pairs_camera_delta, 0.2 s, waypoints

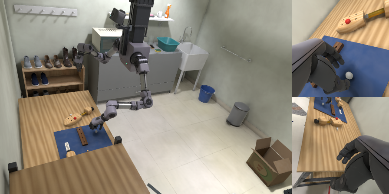R -656 -277 2021, -18 82 54, -2 54 -84, 46, tips 15 16 124, 23 78 125, 5 78 125, -11 41 66, -27 38 60. L -391 247 1600, -17 82 55, 98 16 8, 38, tips 15 -20 124, 23 -73 126, 5 -73 126, -11 -40 66, -27 -37 59. Base. Camera 1200, 18 -82 -54

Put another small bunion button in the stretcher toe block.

R: position x=+0 y=+0 z=+0 grip=-1 thumb thumb_x=+0 thumb_y=-1 thumb_z=+0 index index_x=+0 index_y=+0 index_z=-1 middle middle_x=+0 middle_y=+0 middle_z=+0 ring ring_x=+0 ring_y=+0 ring_z=+0 little little_x=+0 little_y=+0 little_z=+0 | L: position x=-4 y=+15 z=+11 grip=-6 thumb thumb_x=+0 thumb_y=-6 thumb_z=+0 index index_x=+0 index_y=+3 index_z=-1 middle middle_x=+0 middle_y=+3 middle_z=-1 ring ring_x=+0 ring_y=+0 ring_z=+0 little little_x=+0 little_y=-1 little_z=+0 | base forward=+0 left=+0 turn_left=+0.0
